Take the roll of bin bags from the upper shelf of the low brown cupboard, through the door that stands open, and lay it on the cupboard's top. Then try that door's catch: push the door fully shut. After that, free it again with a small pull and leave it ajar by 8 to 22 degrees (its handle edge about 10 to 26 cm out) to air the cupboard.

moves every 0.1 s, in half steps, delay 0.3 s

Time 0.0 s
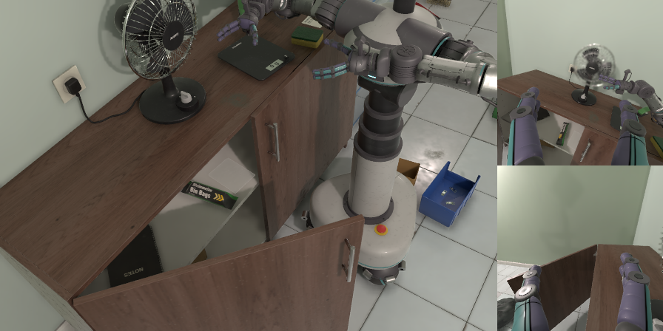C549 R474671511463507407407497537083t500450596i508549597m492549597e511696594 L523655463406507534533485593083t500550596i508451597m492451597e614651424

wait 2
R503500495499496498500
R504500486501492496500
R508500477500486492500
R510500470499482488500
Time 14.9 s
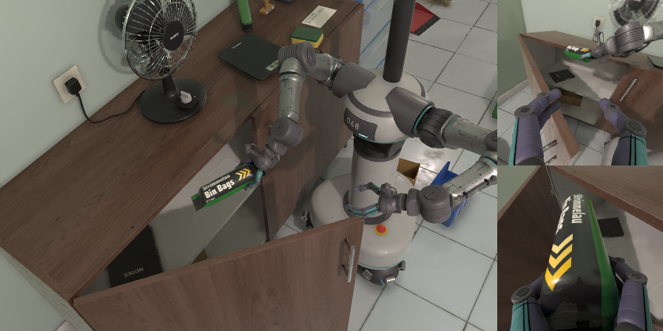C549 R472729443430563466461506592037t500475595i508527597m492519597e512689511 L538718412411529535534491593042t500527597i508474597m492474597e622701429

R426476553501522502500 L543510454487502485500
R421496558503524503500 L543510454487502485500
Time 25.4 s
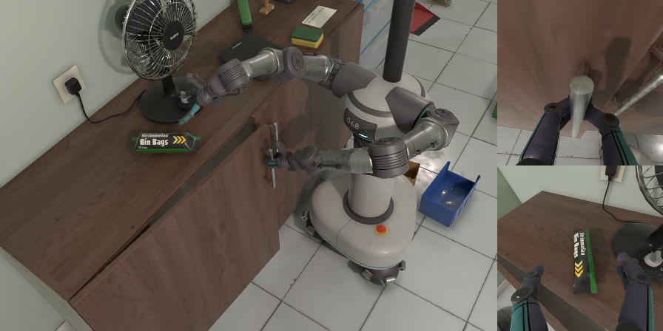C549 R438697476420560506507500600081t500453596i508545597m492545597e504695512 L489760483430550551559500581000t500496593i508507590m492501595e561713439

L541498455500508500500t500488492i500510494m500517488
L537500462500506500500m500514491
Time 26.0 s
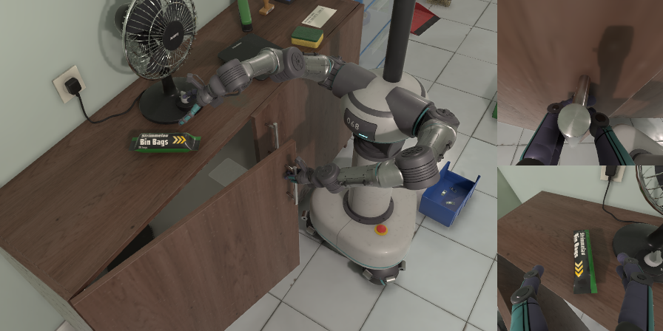C549 R438696476420560506507500600081t500453596i508545597m492545597e504695512 L502759469433550556564500577000t500484585i508510589m492513589e575711428

L513500488m500512490
hold
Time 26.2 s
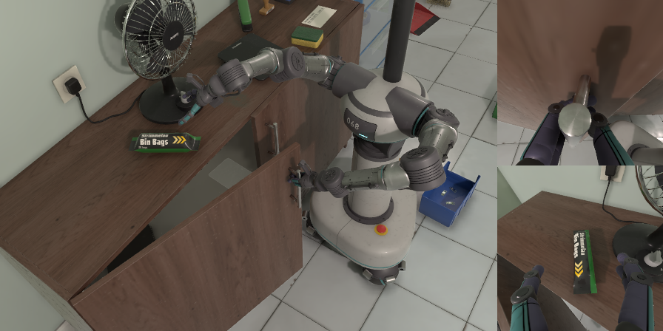C549 R438696476420560506507500600081t500453596i508545597m492545597e504695512 L504759466434550557565500576000t500483585i508511589m492512590e578710427

L504500499t500497497i500504498m500508495
Lt500502502i500499502m500502499
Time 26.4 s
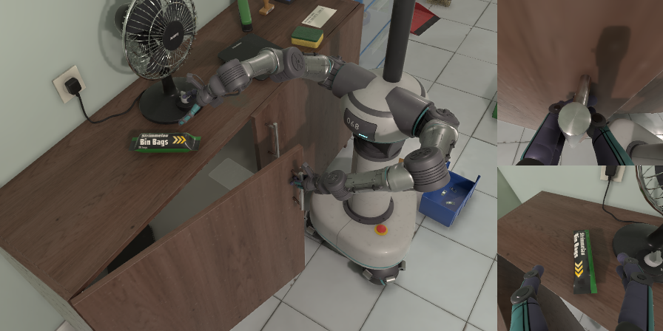C549 R438697476420560506507500600081t500453596i508545597m492545597e504695512 L506759464435550557566500575000t500482585i508511589m492513590e580710426

Lt500508506i500493505m500497503
Lt500513508i500488507m500492504
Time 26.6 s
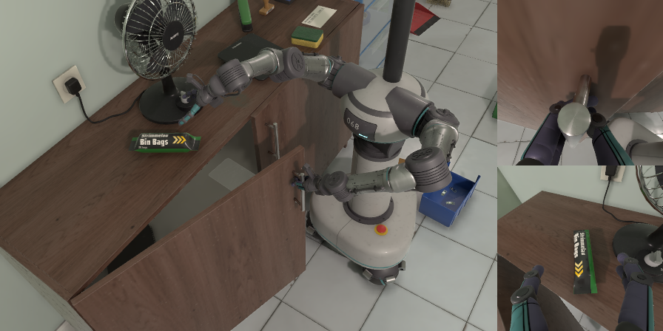C549 R438697476420560506507500600081t500453596i508545597m492545597e504695512 L506759463435550557566500575000t500482585i508512588m492513590e580710426

Lt500513508i500488507m500493504
hold
L500498500500500500500i500490505
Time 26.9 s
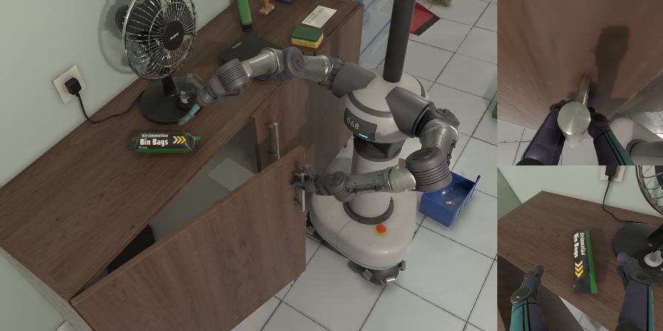C549 R438697476420560506507500600081t500453596i508545597m492545597e504695512 L506759463435550557566500575000t500484587i508512589m492511591e581710426

Lt500512507i500488505m500493502
L505500494t500524511i500475508m500479506
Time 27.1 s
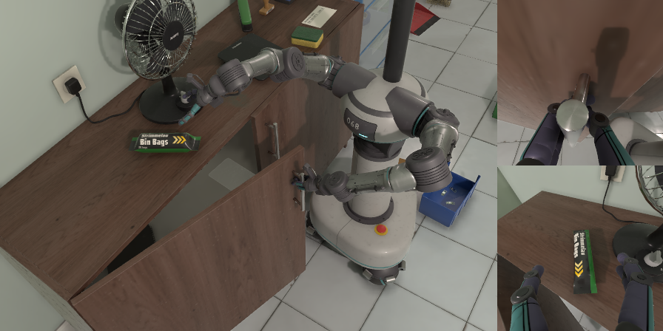C549 R438696476420560506507500600081t500453596i508545597m492545597e504695512 L506759463435550557566500575000t500486588i508509590m492508593e581710426

L509500489t500541511i500458507m500462505
L509500489t500552507i500457505m500454503
L508498491
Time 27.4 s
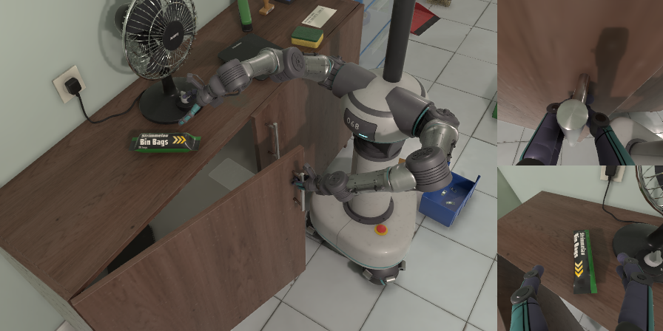C549 R438697476420560506507500600081t500453596i508545597m492545597e504695512 L506759463435550558566500575000t500487588i508508591m492508594e581710426

L505498494t500528497i500480498m500476497
L503500497t500512497i500490498m500489497
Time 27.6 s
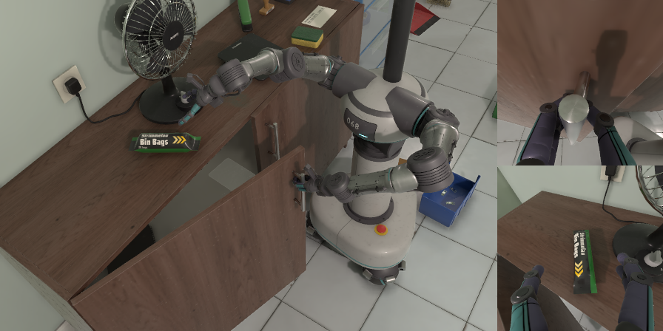C549 R438697476420560506507500600081t500453596i508545597m492545597e504695512 L507759462435550557566500575000t500498595i508495596m492498596e582710425

L503500497t500504498m500496498
L507498494t500500499i500498499m500499499
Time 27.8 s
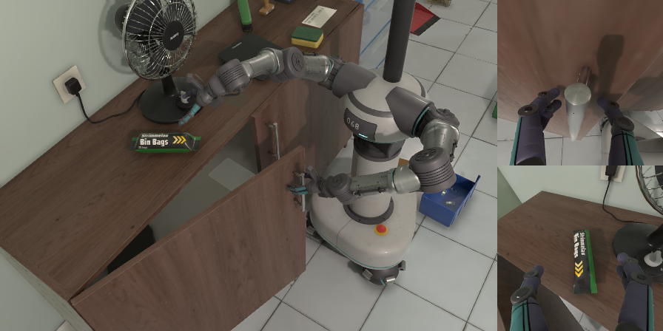C549 R438697476420560506507500600081t500453596i508545597m492545597e504695512 L508759461435550557566500575052t500532599i508468599m492469599e583710425

L516492483
L526486469t500499500
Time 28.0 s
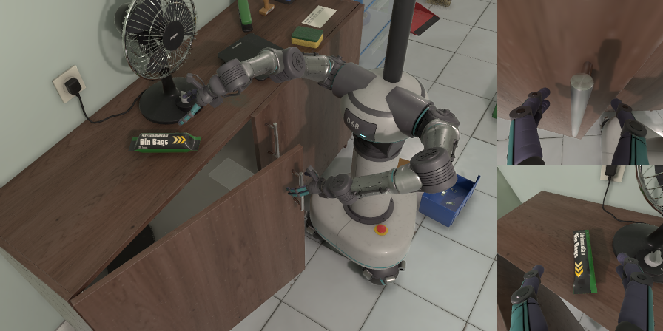C549 R438697476420560506507500600081t500453596i508545597m492545597e504695512 L509759461435550557566500575071t500542597i508461598m492460597e583710425

L538478458499500498500i500501500
L547466453496498495500t500499500m500501501
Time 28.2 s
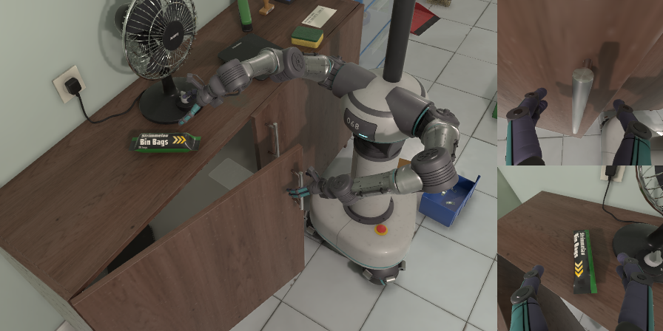C549 R438697476420560506507500600081t500453596i508545597m492545597e504695512 L509759460435550557566500575073t500543596i508459597m492459596e584710425

L554450457493494492500
L556438465490490488500
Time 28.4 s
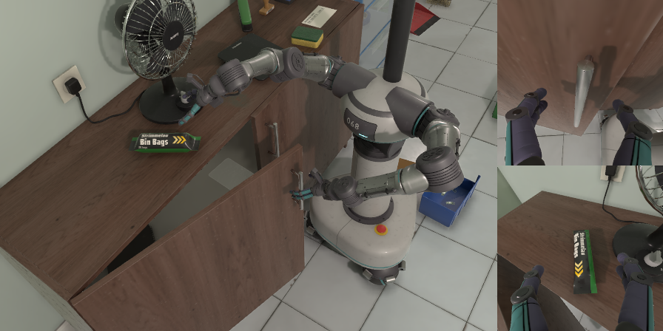C549 R438696476420560506507500600081t500453596i508545597m492545597e504695512 L512758457435550557566500575072t500542596i508459597m492459596e587708424

L552438472490490486500
L544446479490490488500
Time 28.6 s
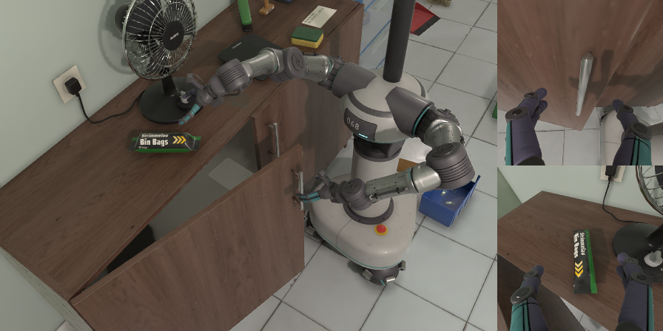C549 R438696476420560506507500600081t500453596i508545597m492545597e504695512 L517755452435551556566500575072t500542596i508459597m492459596e593704425

L535456484491492490500
L524468489493494492500
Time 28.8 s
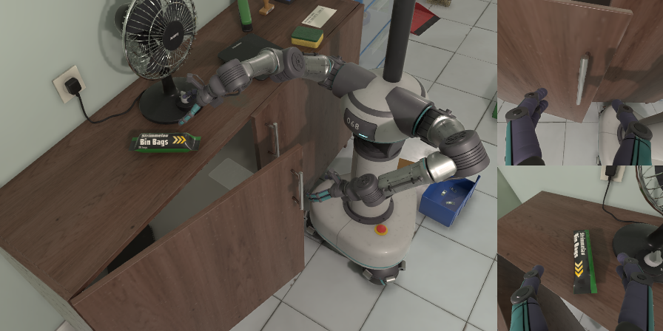C549 R438696476420560506507500600081t500453596i508545597m492545597e504695512 L523748448436556552563500578071t500541596i508459597m492459597e599697428

L511484495
hold
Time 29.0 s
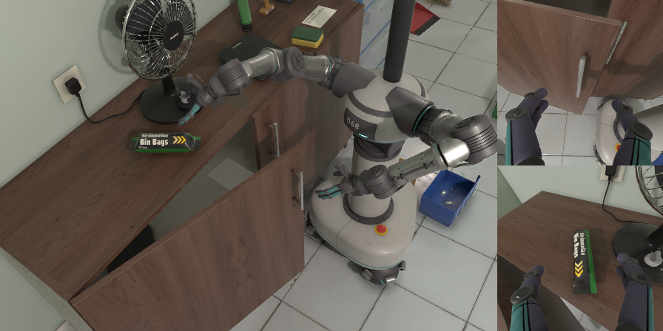C549 R438696476420560506507500600081t500453596i508545597m492545597e504695512 L528742445436561548560500580070t500541596i508459597m492460597e605691432

hold
L501500502
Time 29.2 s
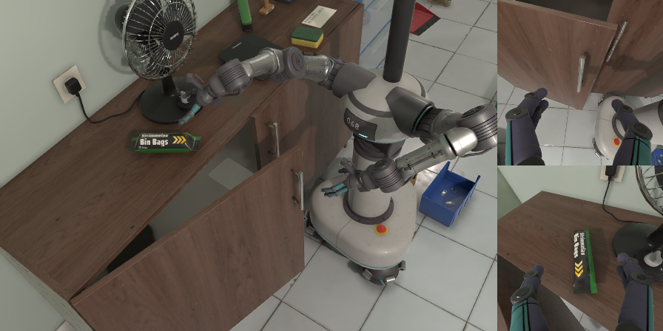C549 R438696476420560506507500600081t500453596i508545597m492545597e504695512 L531738444437564544558500582070t500541596i508459597m492460597e607688436

hold
hold
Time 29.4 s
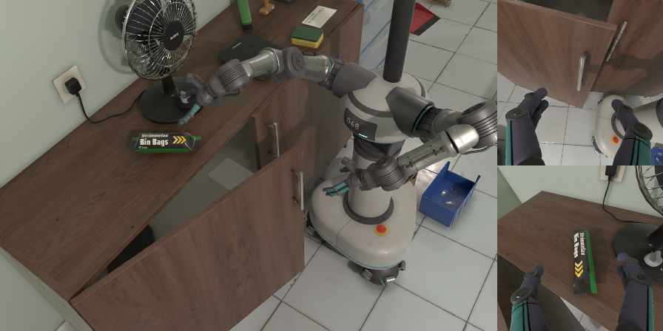C549 R438697476420560506507500600081t500453596i508545597m492545597e504695512 L531738443438564544558500582070t500541596i508459597m492460597e607687436

hold
hold
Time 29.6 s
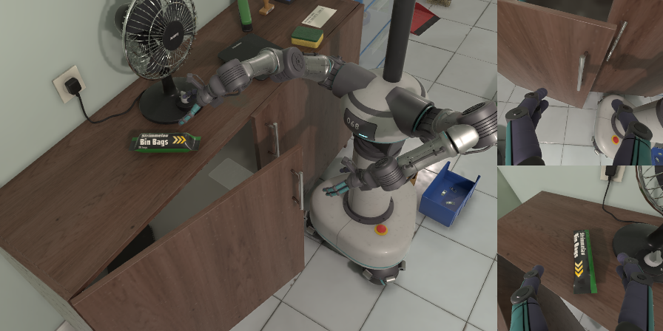C549 R438696476420560506507500600081t500453596i508545597m492545597e504695512 L531738444438564544558500582070t500541596i508459597m492460597e607687436

hold
hold
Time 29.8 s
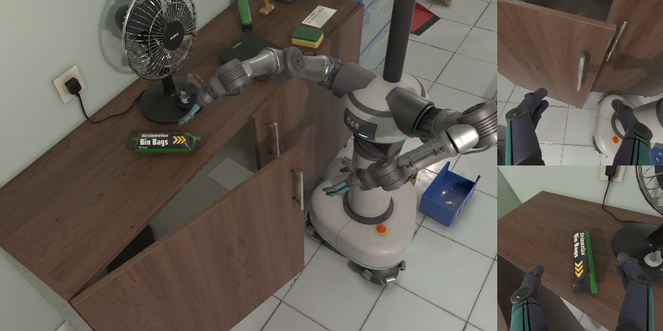C549 R438696476420560506507500600081t500453596i508545597m492545597e504695512 L531738444438564544558500582070t500541596i508459597m492460597e607687436

hold
hold
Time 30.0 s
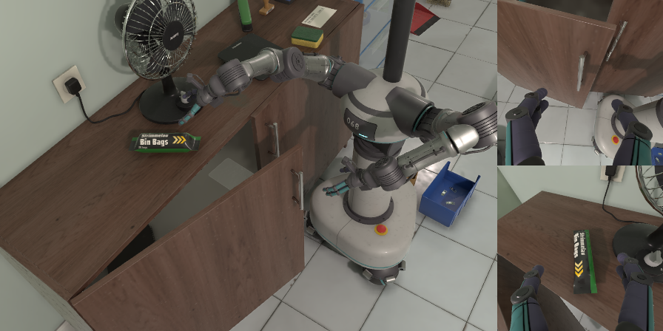C549 R438696476420560506507500600081t500453596i508545597m492545597e504695512 L531738444438564544558500582070t500541596i508459597m492460597e607687436

done
